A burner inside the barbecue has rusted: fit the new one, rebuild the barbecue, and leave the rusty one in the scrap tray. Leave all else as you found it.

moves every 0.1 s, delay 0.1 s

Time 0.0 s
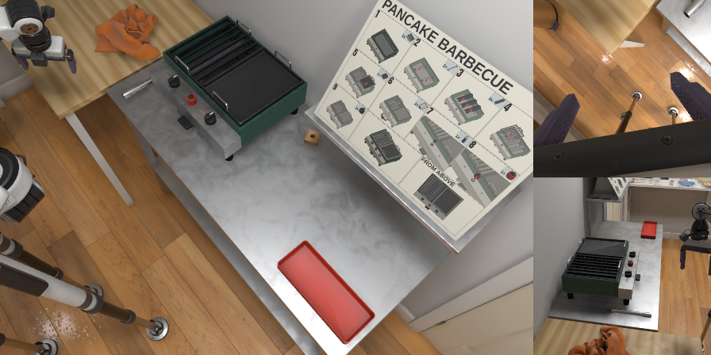C562 R353719453476595522597523510110e287684404

hold
B505499500
B518495500
B532491500
B541489500
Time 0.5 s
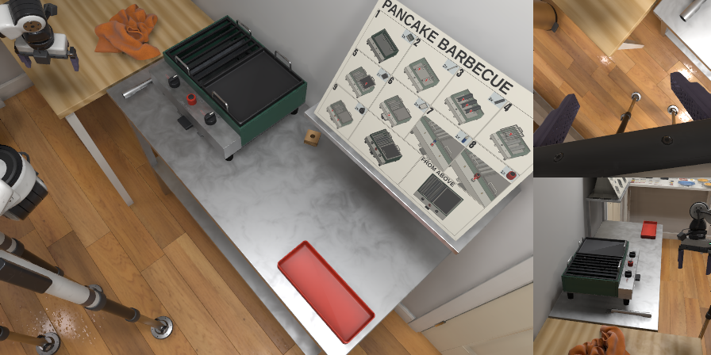C562 R358718457476595522597522510110e292684408

B540490500
B529493500
B513497500
hold
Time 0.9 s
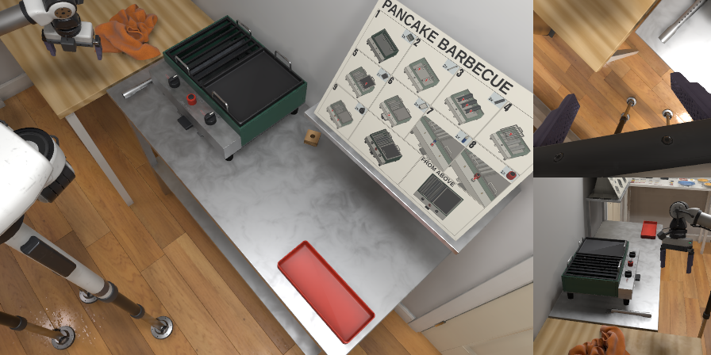C562 R369719467476595521597523510110e303684417

hold
hold
hold
hold
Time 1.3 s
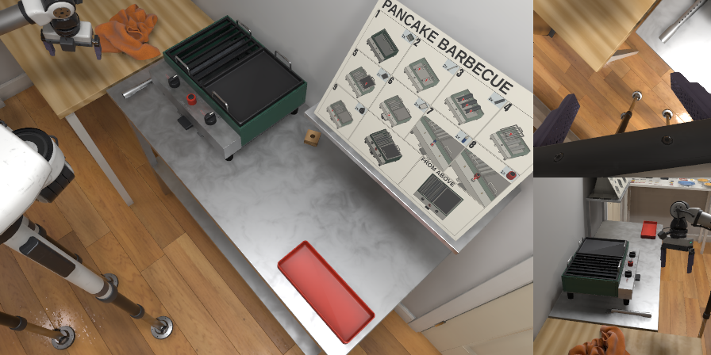C562 R368719466476595522597523510110e302684417

hold
R514501500500498497460
R529503501500496494460
R542505502499495491460
R550506502499494489500
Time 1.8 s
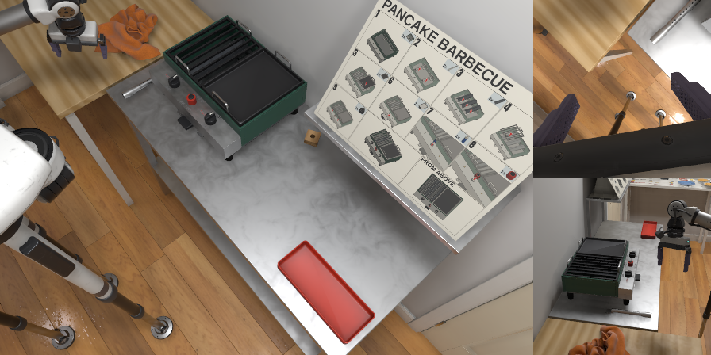C562 R376719466481596521598517514105e307684422

R554506502500494488460
R555505503500494487460
R555505503500493487460
R555506503501493487472
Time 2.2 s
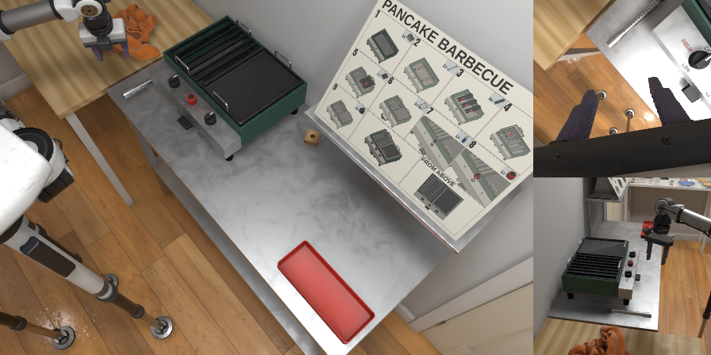C562 R400722467496598519597499523047e318684433

R555506503501494487500
R555505504501494487500
R555506505502494487500
R555506505503494487500e528509519
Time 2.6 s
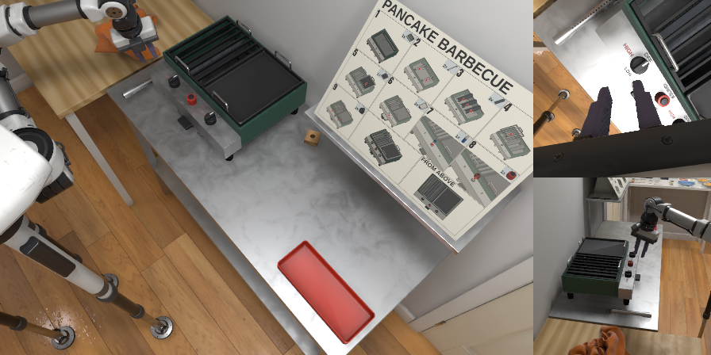C562 R424724468513597520593481533026e331685442

R555506505503495488500e529509518
R555505505503495488500
R554505506503494487500
R554506506504495487500
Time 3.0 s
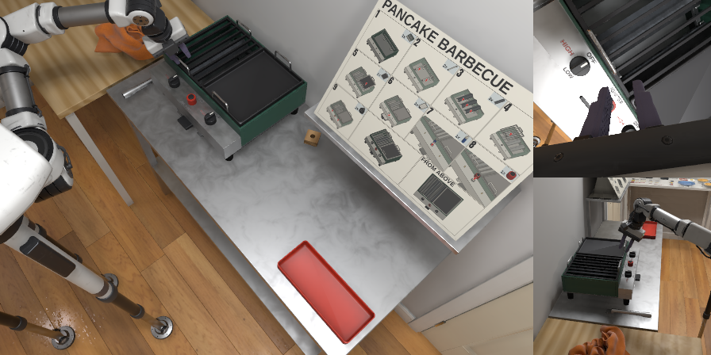C562 R445726470526593525586466538026e341687447

R554506506504495487500
R554506507504495488500
R554505507505495488500
R554505507506495488500
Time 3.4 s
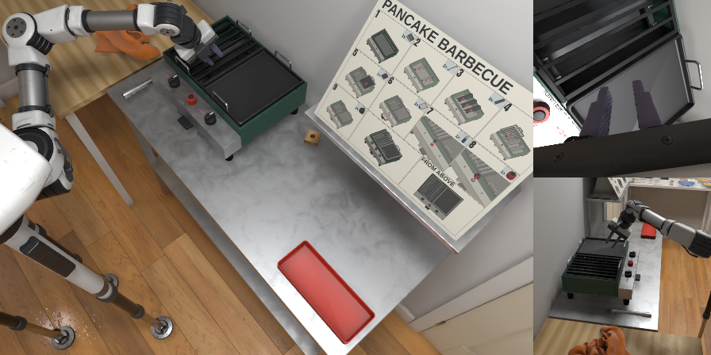C562 R472729473541585533573448543026e359690453

R554506508506495488500
R553507509506495488500
R552506508506496489500
R549505508506496489500
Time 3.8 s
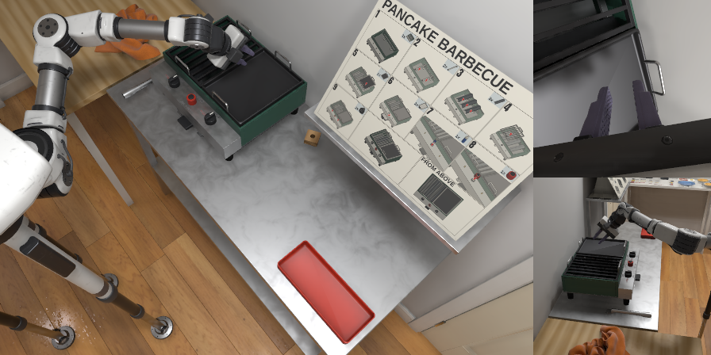C562 R495732476552574542560433544026e376694455

R540505507505497491500
R529504505504497494500
R515502503503498496500
hold
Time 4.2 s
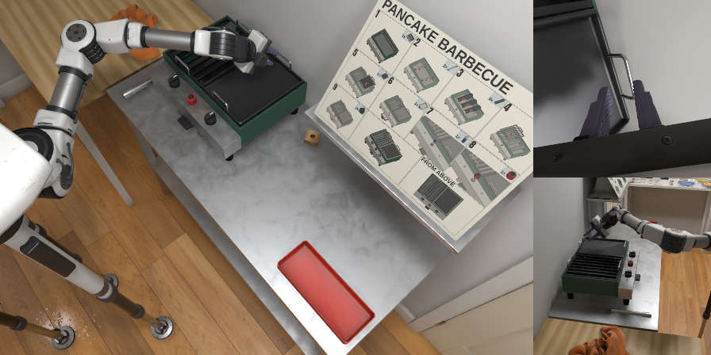C562 R510734478557566549550425542026e386698454

hold
hold
hold
hold
R507503506500500500485
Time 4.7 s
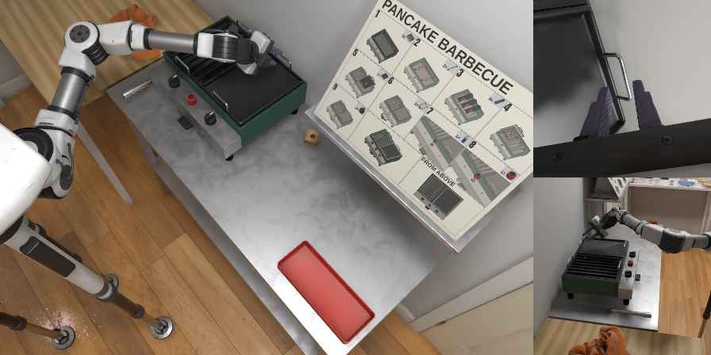C562 R511734479558564550549423542026e386698454

R513508512500499500500
R514511512
R511511510
R510511509
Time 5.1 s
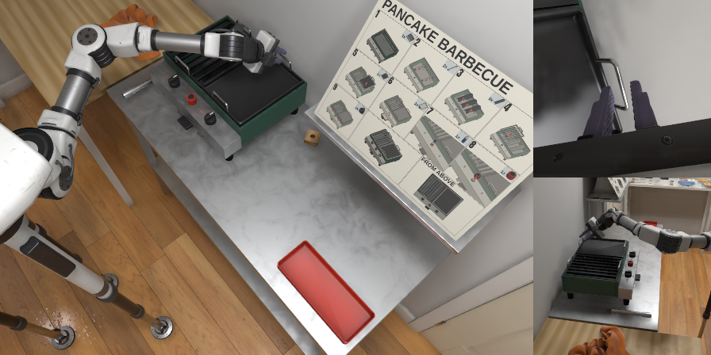C562 R516737483558564550548423542011e392702454

R510511509
R511512508
R510511508
R505506506
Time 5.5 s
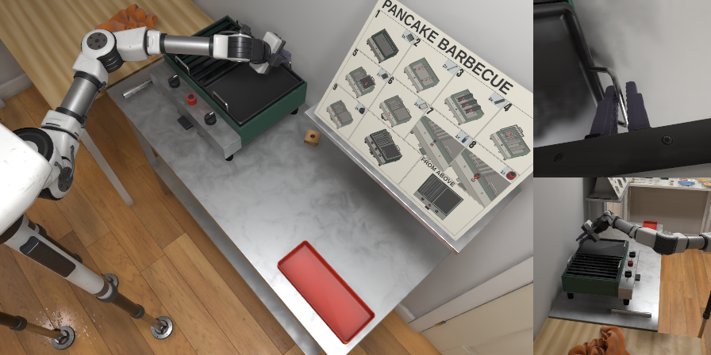C562 R520742487558564550548423542011e396706453

hold
R500500500
hold
R500500500500500500489
hold
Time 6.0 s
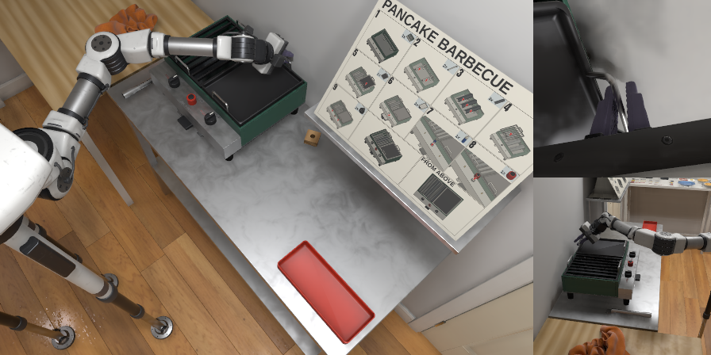C562 R521743488558564550548423542011e397706453

hold
hold
hold
hold
hold
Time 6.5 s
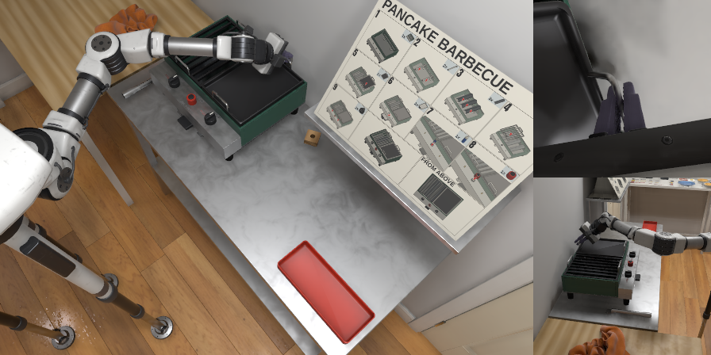C562 R521743488558564550548423542005e397706453

hold
hold
R499499500498499503500e504495498
R498498499495499505500
R498497499493500507500
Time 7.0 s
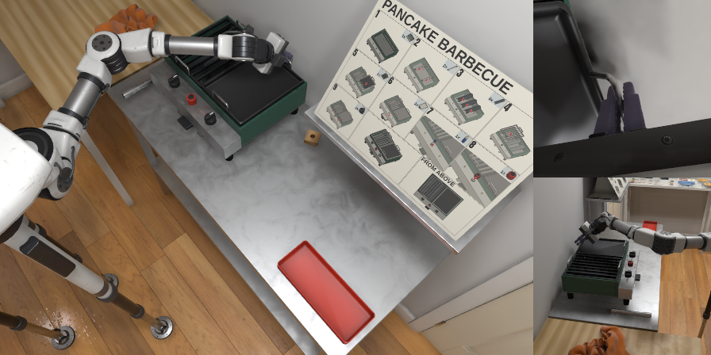C562 R521743488555568549551427545005e398705453

R497496498492500509500
R497494498492499510500
R497492498492499509500
R498486498494500506500
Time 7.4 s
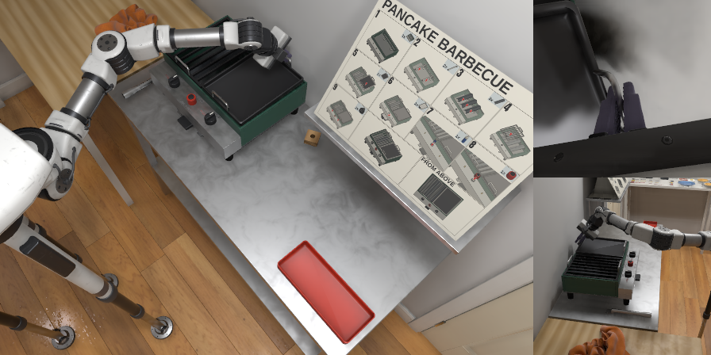C562 R520742487546579541559438552006e402703451

R498482498495500505500
R498477498
R498476498498500503500
R499484499498500503500
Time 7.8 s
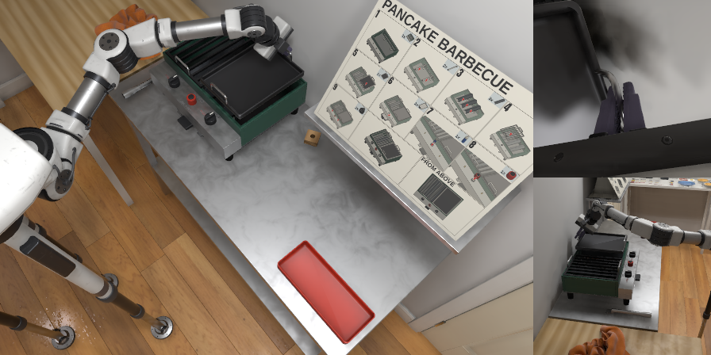C562 R519735487543582538562443554005e406700449

hold
R499498499
R498498499498500503500
R498498499497500504500
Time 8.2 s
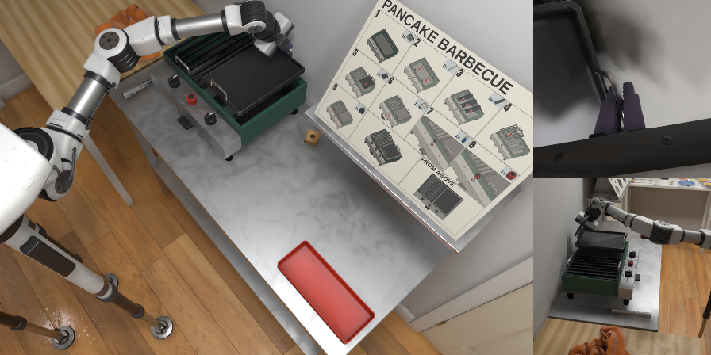C562 R519732487543582537562443554005e407698448

hold
hold
hold
hold
R497498498
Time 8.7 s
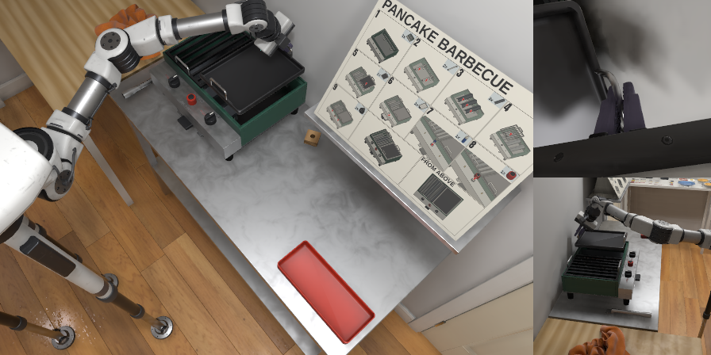C562 R520732487542583537563444555005e407698448

R496498498
hold
hold
hold
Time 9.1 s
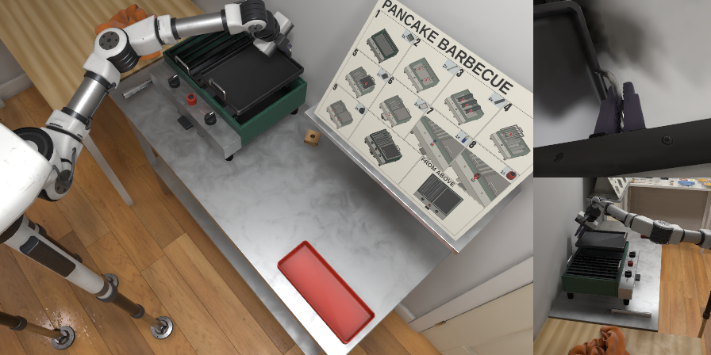C562 R519732486542583537563444555005e407698448

R497492498498502502500
R496486496498505502500
R493487494498511502500
R491494491498515501500
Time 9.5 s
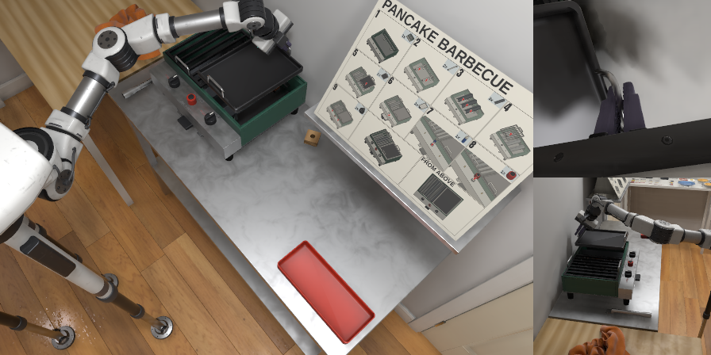C562 R518730486543583535565444552005e405697448

R488499490498518501500
R487499488498521502500
R486498488498522503500
R485498489498522503500
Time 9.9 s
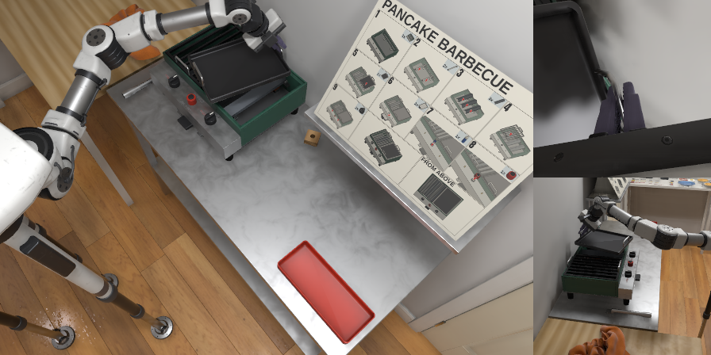C562 R513729481553583519577444529005e395701453

R485499490498522502500
R484499491499521502500
R484499492499521503500
R484499494499522503500
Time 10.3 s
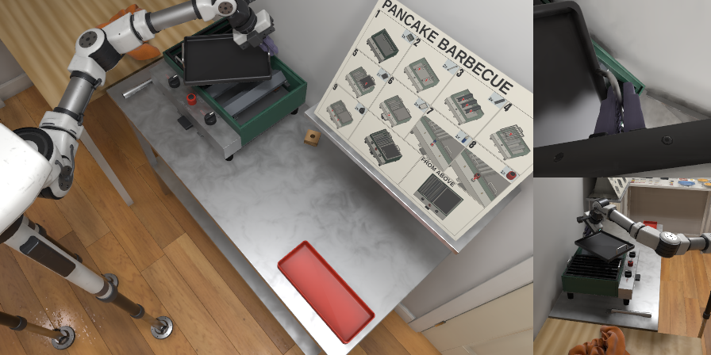C562 R507729477557582500582443503005e390706455

R483500496500522502500
R482499499500521502500
R481499500500521503500
R480499501501522503500
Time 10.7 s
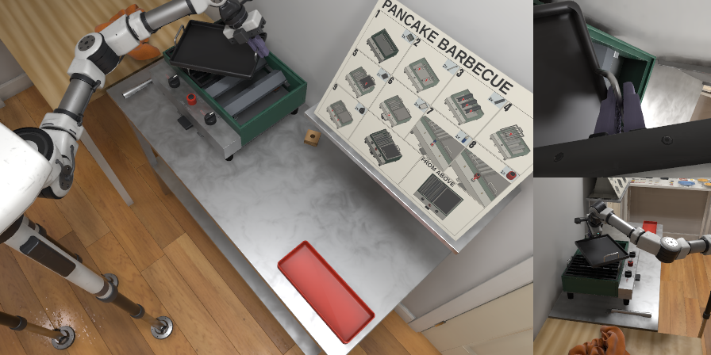C562 R500729476554582480578443475005e389710456

R477499501501522502500
R474500501500521502500
R471500501501520502500
R470501500502519503500
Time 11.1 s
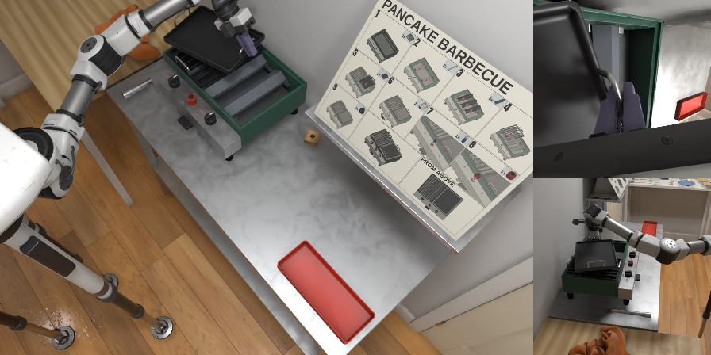C562 R490730477545581463565442451005e389712456

R475507500502515503500
R483514500502510503500
R491521500
R496523500
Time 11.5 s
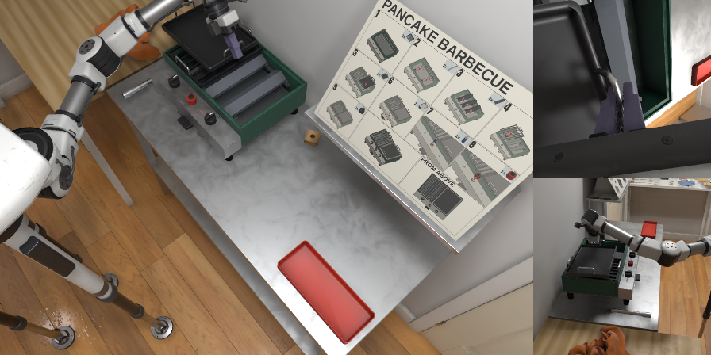C562 R481734477536581454554442439005e387715457

R499518500504500502500
R499512501
R499507500502500501500
R500504499499500499500
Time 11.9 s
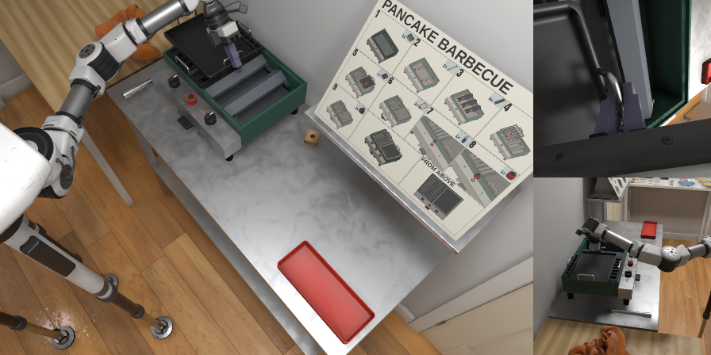C562 R481742477536582456554443438005e384719457

R501503498495500497500
R502501497491499495500
R503500497489499493500
R503500497490499493500
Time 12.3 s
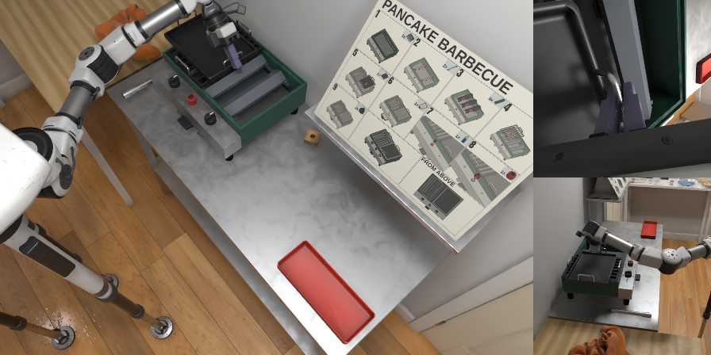C562 R481742476542575449549434442006e384723457

R502501498494499496500
hold
hold
R500501498496499496514
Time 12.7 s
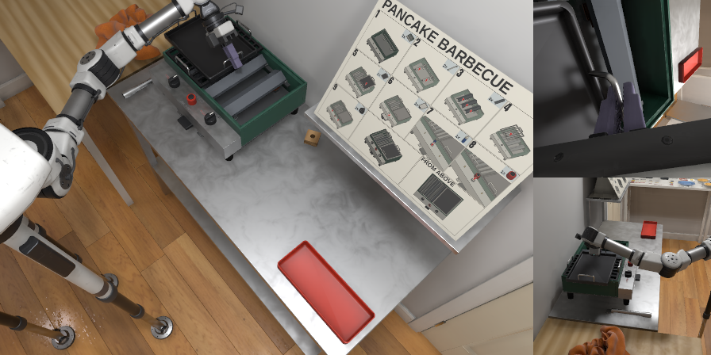C562 R481741475546569445545428447005e384725457

R500498498493499494506
R500497499494499495500
R500498499496499497500
R500500500
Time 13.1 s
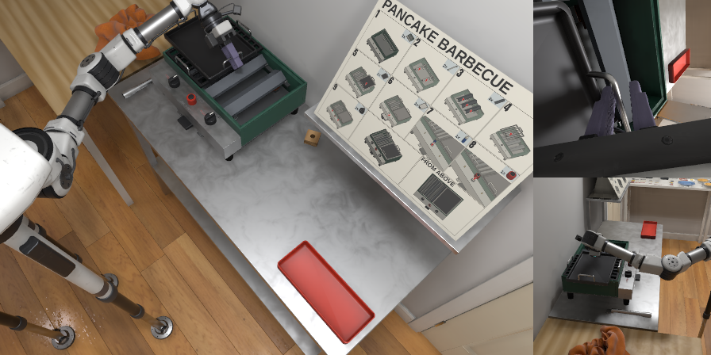C562 R481740475550562440540422452019e382728457

R500499501499500499500
R495492507500500500500
R488486514501500501500
R484481517501500502500
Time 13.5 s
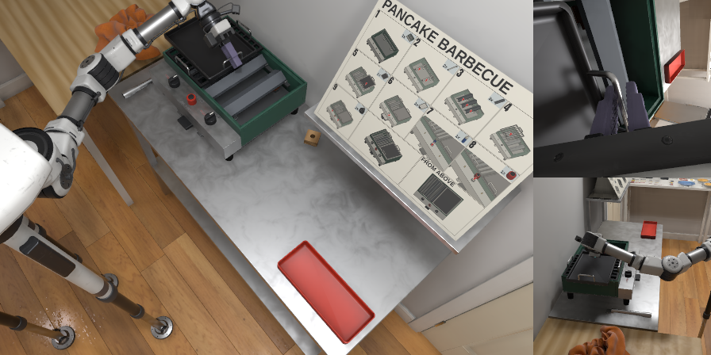C562 R480738477551561440539421453011e382726457

R484481514502500502540
R483482502503499502540
R482483489504499502540
R483480477507498503540
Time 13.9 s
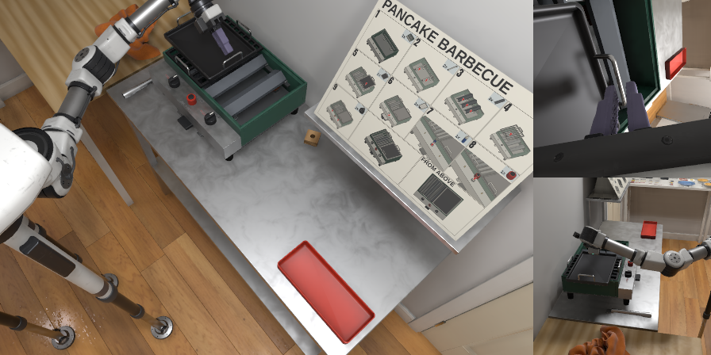C562 R473731481550564442541423451015e380722458

R489478471510497505540
R503481471515496507530
R520488476520495509500
R534500483524495510500
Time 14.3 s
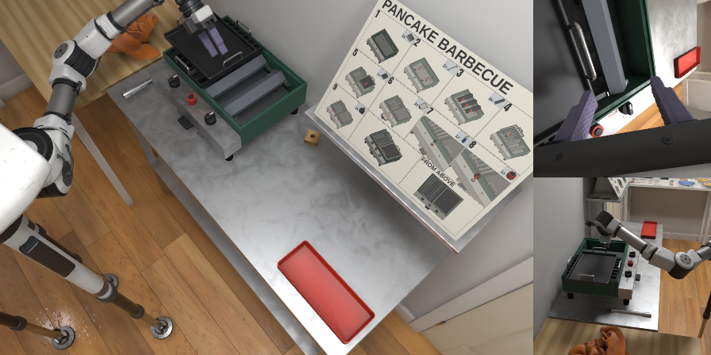C562 R471722468547578459551438440074e370713458

R541510490527495511500
R539522495529496511500
R532532498529497510500
R522540499525499508500
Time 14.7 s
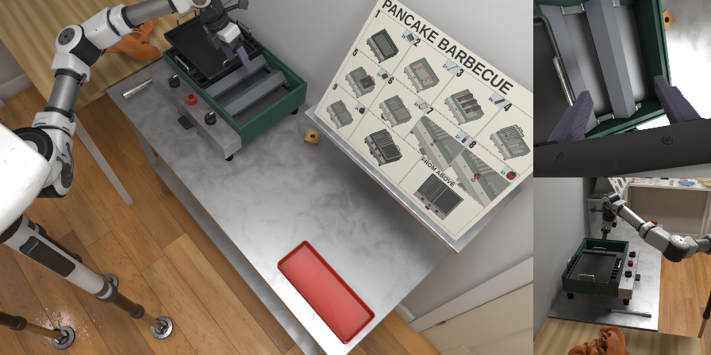C562 R487728464534594498563476426074e383700455

R514543500520499506500
R507543500512499504500
R502540500505500502500
R500535500
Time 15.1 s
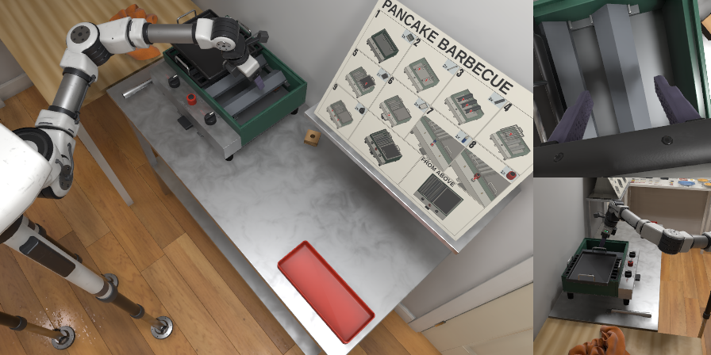C562 R493747464526594522565500424074e388702455

R500530500e499518503
R500524499
R500517499
R499508500
